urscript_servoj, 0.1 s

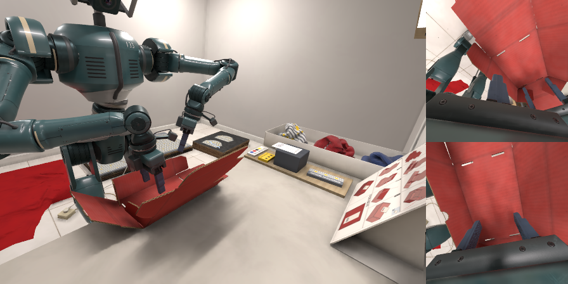R joints 53 25 -69 100 -118 89 -25, 418 -38 873, -1 18 -98, 100 3 0, 71. L joints 87 51 -107 122 -91 59 -67, 345 122 920, -8 -32 -95, 71 -68 17, 0. Torso joints 439. Base. Camera 889 -302 1223, -63 69 -37, 72 69 7
servoj([0.9276, 0.4348, -1.2118, 1.7433, -2.0534, 1.5472, -0.4375]) # right
rq_move(91) # right
servoj([1.5158, 0.8927, -1.8594, 2.1345, -1.5832, 1.0344, -1.1613]) # left
rq_move(255) # left
set_torso([0.439])
set_base([0.000, 0.000, 0.0000])

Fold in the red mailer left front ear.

servoj([0.8855, 0.4035, -1.2537, 1.6486, -2.1015, 1.4703, -0.4802]) # right
rq_move(84) # right
servoj([1.4868, 1.0226, -1.8628, 2.2164, -1.5928, 0.9809, -1.0775]) # left
